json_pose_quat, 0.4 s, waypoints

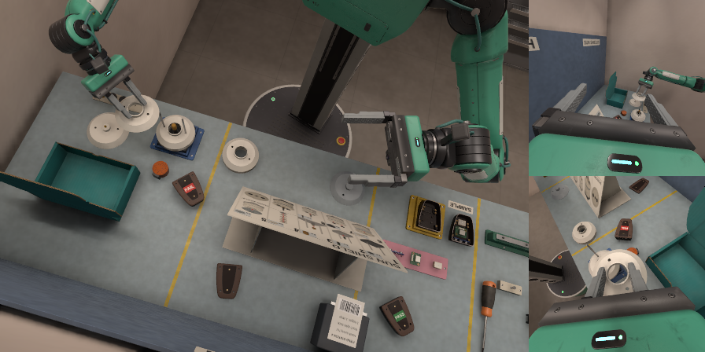R 600 -323 198, 8 66 -75, 99 -13 -1, 42. L 527 183 477, 54 -84 -7, -84 -54 -7, 110. Base. Camera 849 134 1030, -32 -9 -94, -54 84 11
{"right": {"position": [0.600, -0.323, 0.198], "rotation": [0.237, -0.702, -0.617, -0.264], "gripper": 0.042}, "left": {"position": [0.527, 0.183, 0.477], "rotation": [0.306, 0.631, -0.371, 0.609], "gripper": 0.110}, "base": [0.000, 0.000, 0.000]}

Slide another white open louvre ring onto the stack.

{"right": {"position": [0.551, -0.255, 0.188], "rotation": [0.237, -0.704, -0.618, -0.258], "gripper": 0.032}, "left": {"rotation": [0.305, 0.631, -0.371, 0.609]}}
